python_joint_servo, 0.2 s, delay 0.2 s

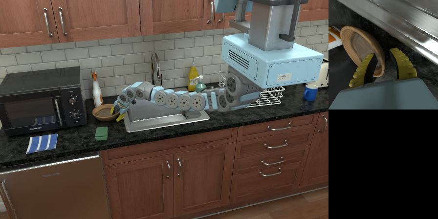R joints -8 22 -21 6 -20 -21 -82, 752 502 29, 44 34 -83, -65 -51 -56, 36. Torso joints 294. Base. Camera -823 586 922, 85 -22 -48, -26 -97 -2
arm.servo_j([-0.131, 0.388, -0.364, 0.104, -0.346, -0.362, -1.434])
arm.gripper.move(0.036)
torso.move(0.294)
base.move(0.000, 0.000, 0.000)

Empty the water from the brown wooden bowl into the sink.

arm.servo_j([-0.127, 0.385, -0.366, 0.107, -0.350, -0.362, -1.437])
arm.gripper.move(0.000)
